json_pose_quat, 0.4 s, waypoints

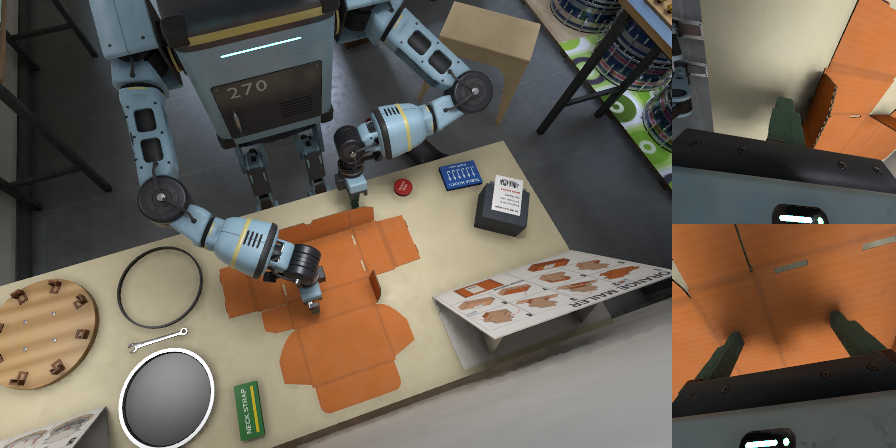R 508 -50 855, 0 0 -100, -100 1 0, 110. L 315 145 872, 32 -1 -95, 95 -1 32, 0. Base. Camera 787 -59 1873, -39 12 -91, 32 95 -1
{"right": {"position": [0.508, -0.050, 0.855], "rotation": [0.000, 0.702, -0.712, 0.001], "gripper": 0.110}, "left": {"position": [0.315, 0.145, 0.872], "rotation": [0.117, 0.702, 0.694, 0.110], "gripper": 0.000}, "base": [0.000, 0.000, 0.000]}

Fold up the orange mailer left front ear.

{"right": {"position": [0.507, -0.051, 0.841], "rotation": [-0.003, 0.703, -0.711, 0.004]}, "left": {"position": [0.321, 0.155, 0.865], "rotation": [0.115, 0.702, 0.694, 0.109]}}
